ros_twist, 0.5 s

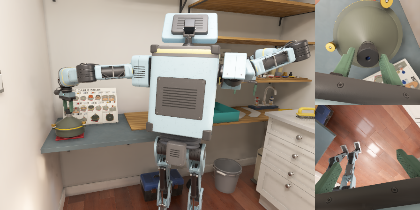R 326 -348 1117, 0 0 -100, 0 -100 0, 110. L -93 760 983, 0 0 -100, 22 98 0, 49. Base. Camera -1109 -191 1359, 92 30 -25, 31 -95 3

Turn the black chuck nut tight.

right_twist: {linear: {x: 0.000, y: 0.000, z: 0.000}, angular: {x: 0.00, y: 0.00, z: 0.00}}
right_gripper: {position: 0.110}
left_twist: {linear: {x: 0.000, y: 0.000, z: 0.000}, angular: {x: 0.00, y: 0.00, z: 0.47}}
left_gripper: {position: 0.026}
cmd_vel: {linear: {x: 0.000, y: 0.000}, angular: {z: 0.000}}
